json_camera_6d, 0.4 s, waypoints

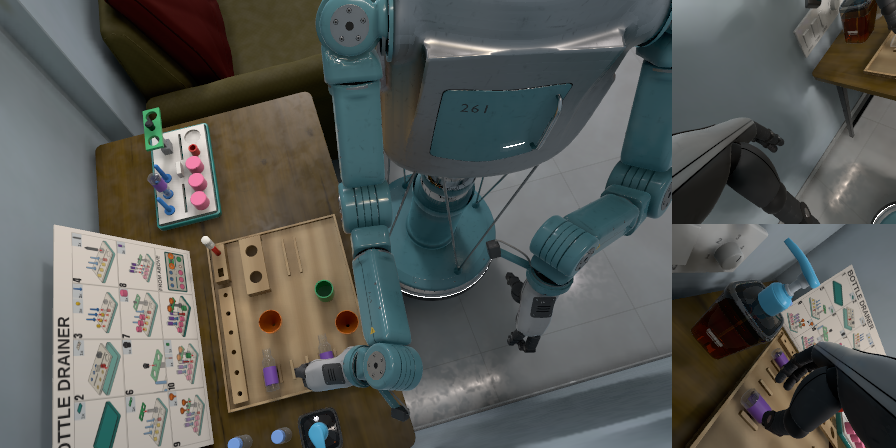R -17 275 857, -2 12 99, -98 21 -5, 40, tips 15 19 124, 24 74 125, 7 74 125. L 326 157 818, 7 11 99, -3 -99 11, 96, tips 15 12 123, 21 -106 124, 4 -106 125. Base. Camera 1717, -7 -39 -92
{"right": {"position": [-0.017, 0.275, 0.857], "rotation": [0.216, 0.970, -0.109, -0.976, 0.212, -0.046], "gripper": 0.040, "thumb": [0.015, 0.019, 0.124], "index": [0.024, 0.074, 0.125], "middle": [0.007, 0.074, 0.125]}, "left": {"position": [0.326, 0.157, 0.818], "rotation": [-0.997, 0.036, 0.062, -0.029, -0.993, 0.115], "gripper": 0.096, "thumb": [0.015, 0.012, 0.123], "index": [0.021, -0.106, 0.124], "middle": [0.004, -0.106, 0.125]}, "base": [0.000, 0.000, 0.000]}

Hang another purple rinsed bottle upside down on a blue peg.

{"right": {"position": [-0.013, 0.284, 0.873], "rotation": [0.248, 0.964, -0.092, -0.969, 0.246, -0.032], "gripper": 0.040, "thumb": [0.015, 0.019, 0.124], "index": [0.024, 0.074, 0.125], "middle": [0.007, 0.074, 0.125]}, "left": {"position": [0.326, 0.157, 0.818], "rotation": [-0.997, 0.036, 0.062, -0.029, -0.993, 0.115], "gripper": 0.096, "thumb": [0.015, 0.012, 0.123], "index": [0.021, -0.106, 0.124], "middle": [0.004, -0.106, 0.125]}, "base": [0.000, 0.000, 0.000]}
